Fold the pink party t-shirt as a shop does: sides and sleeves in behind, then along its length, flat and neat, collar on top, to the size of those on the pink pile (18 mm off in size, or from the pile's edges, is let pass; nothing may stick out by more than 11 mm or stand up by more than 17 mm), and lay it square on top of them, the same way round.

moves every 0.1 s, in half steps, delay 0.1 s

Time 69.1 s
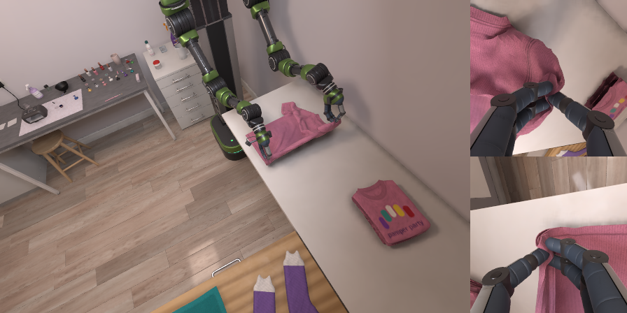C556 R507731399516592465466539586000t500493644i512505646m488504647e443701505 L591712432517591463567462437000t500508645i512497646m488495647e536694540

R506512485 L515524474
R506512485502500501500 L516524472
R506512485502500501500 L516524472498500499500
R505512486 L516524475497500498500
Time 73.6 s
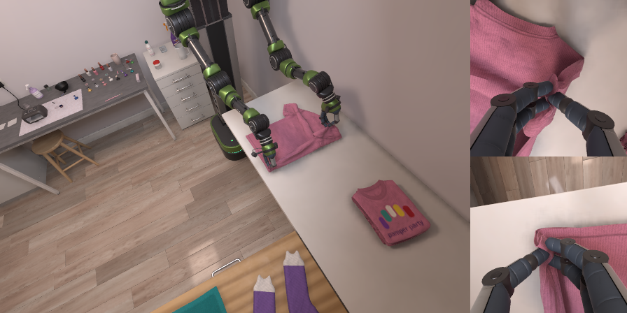C556 R510740393507599485462517591000t500493644i512505646m488504647e451682490 L588728440506599487571486431000t500508645i512497646m488495647e537691537

R495504506505500504500 L482526531511500506500
R497506508505500504500 L483528530509500504500
R497506508506500502500 L484530528509500504500
R495506506506500502500 L484534528508500503500
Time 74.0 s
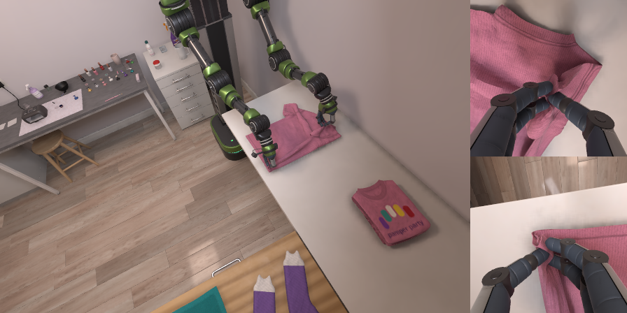C556 R509741394505599488462513592000t500493644i512505646m488504647e452680489 L585732444503600492571492430000t500508645i512497646m488495647e536693539

R495506506 L485532526508500503500
R496506505503498502500 L486532522508500503500
R496506505503498502500 L487530520508500503500
L491524516506500502500
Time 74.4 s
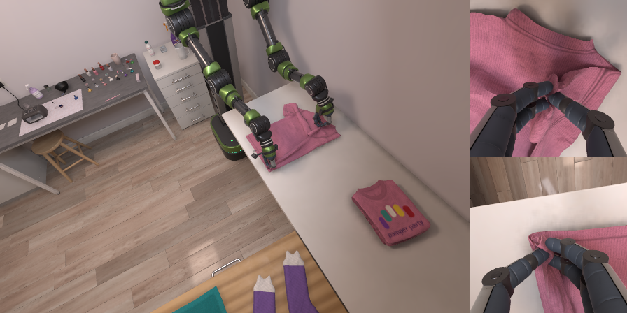C556 R509743394504599491461510592000t500493644i512505646m488504647e452678488 L583739449501600498571498430000t500508645i512497646m488495647e535696541

R496504505 L493518512
L495510506502500501500
L496504505
hold
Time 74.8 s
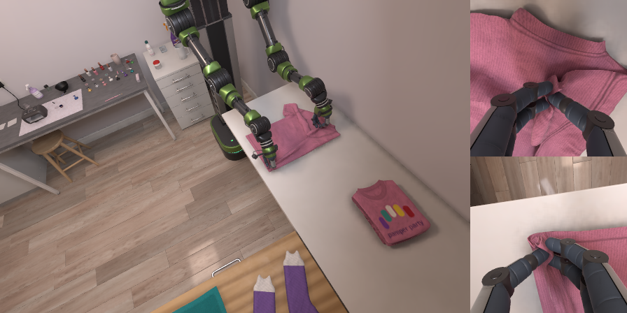C556 R509744395504600492461509592000t500493644i512505646m488504647e453676487 L582742451500600500571500430000t500508645i512497646m488495647e534697542

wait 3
R496496505
L498498499
hold
hold
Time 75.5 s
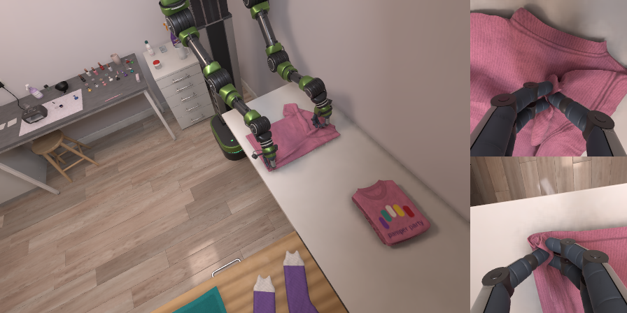C556 R509744395504600492461509592000t500493644i512505646m488504647e453677488 L582742451500600500571500430000t500508645i512497646m488495647e534697542

L499498502
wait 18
R496500505 L499506502t500467478i500524485
R496504505t500521487i500485491m500483490 L499512502t500477485i500515490m500516490
Rt500498497i500507498m500506498 L498512503t500501497i500493498m500494498
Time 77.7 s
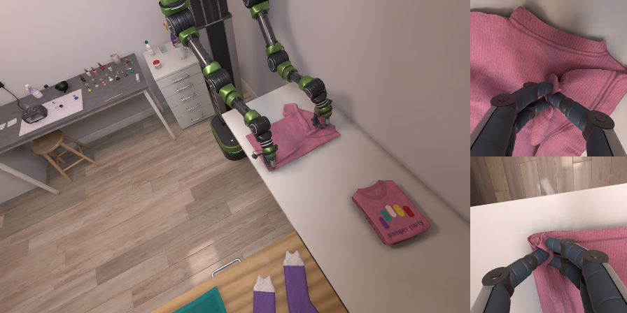C556 R509744395504600492461509592000t500493644i512505646m488504647e453677488 L581742451500600500571500430000t500508645i512497646m488495647e534697542

R496502505t500479501i500524501m500524500 Lt500521500i500475500m500477500
R495498506t500474502i500527501m500527500 L495502506t500526501i500472501m500473501
R496498509t500476502i500523501m500525500 L495498506t500524502i500476501m500477501
R494496511t500489500i500510500m500511500 L492498507t500511500i500489500m500489500
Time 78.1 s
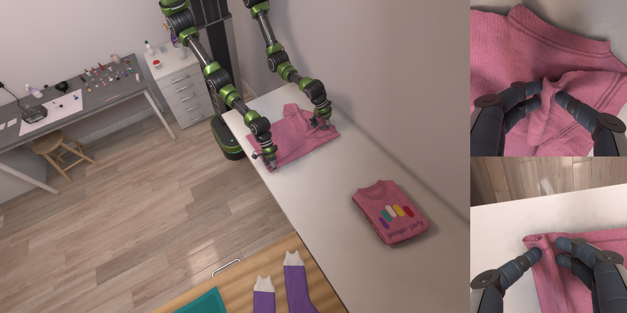C556 R509745395503600492461509592026t500478645i512522647m488521646e453677488 L581744451500600500571500430026t500522645i512479646m488479646e534697543

R494496511t500497500 L492498507t500503500i500497500m500497500
R494498511t500501500 L491498508
R494498511t500503500i500497500m500498500 L493498510
R494498511t500508498i500494499m500494499 L494498508
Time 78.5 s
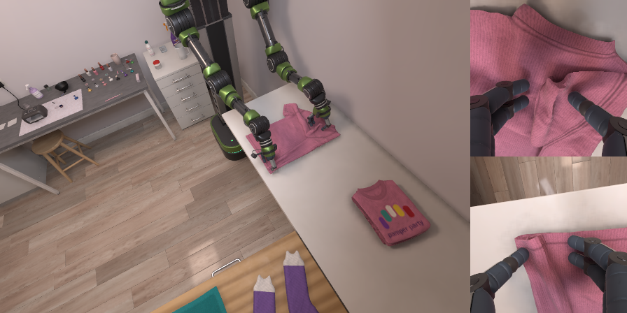C556 R508745396504600492461509592048t500467645i512532646m488532646e452680490 L580744452500600500571500430048t500533645i512468646m488468647e534698544

R494496511t500511498i500491499m500492499 L492498507
R494498511t500508499i500494499 L492498507
R494498511t500494502i500504501m500504501 L491498508
R494498511t500491502 L494498508
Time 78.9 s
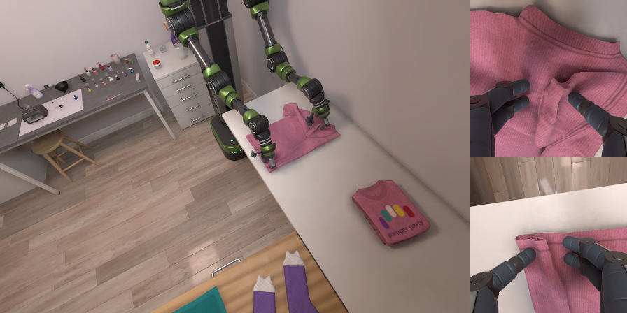C556 R507745398504600492461509592031t500477644i512525646m488525645e451683491 L579744453500600500571500430047t500533645i512468646m488468647e533700545

R494498511 L494498508
R494498511 L492498507
R494498511 L491498508
R496496509 L492498507
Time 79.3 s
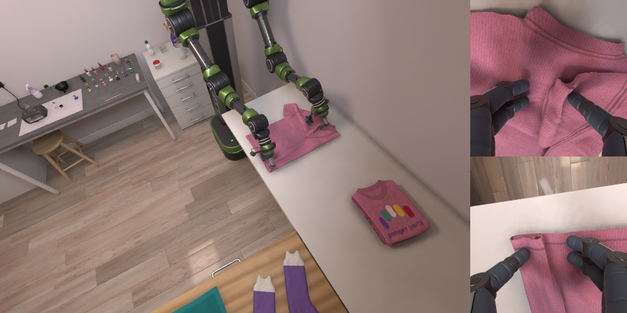C556 R507745399503600492461509592045t500468646i512530647m488531647e450685493 L578744454500600500571500430047t500533645i512469646m488468647e532701546

R496498509 L494498508
hold
hold
hold
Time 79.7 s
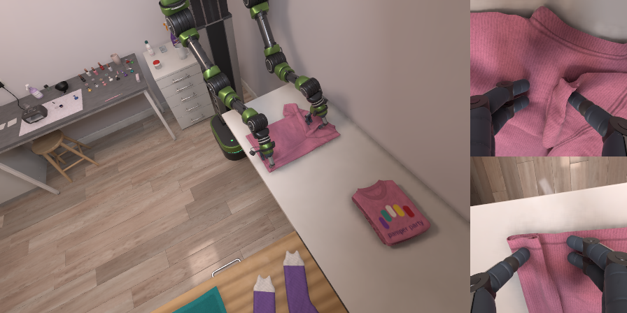C556 R506745400504600492461509592046t500468646i512531647m488531647e449687494 L577744455500600500571500430047t500533645i512469646m488468647e532702547

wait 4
R499498502
hold
hold
hold
R499488502 L499488502
R499476502503500500500 L496476502
R498462503 L495460504
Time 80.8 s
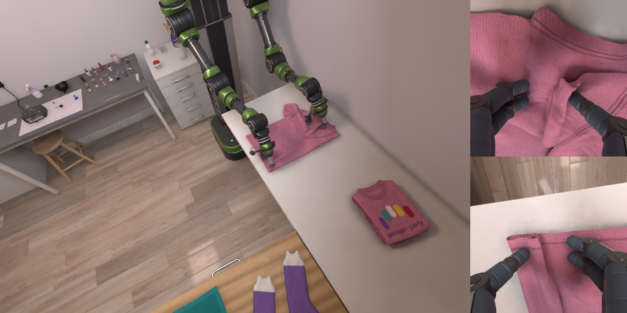C556 R506744400504600492461509592046t500468646i512531647m488531647e449687494 L577743455500600500571500430047t500533645i512469646m488468647e532702547

R496452505 L492450507501502498500
R493446512 L490440513
R489442522502500501500 L488434519
R484444535503500502500 L487436528
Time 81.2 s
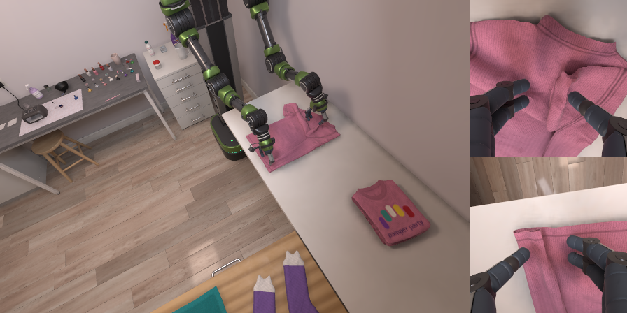C556 R506736401504600493461508592046t500468646i512531647m488531647e449687494 L576735456500600500571500429047t500533645i512469646m488468647e531701546

R479448544506500502500 L485442534
R475458554506500502500 L484450538
R471464558506500502500 L484456541
R471472563505500504500 L482462544
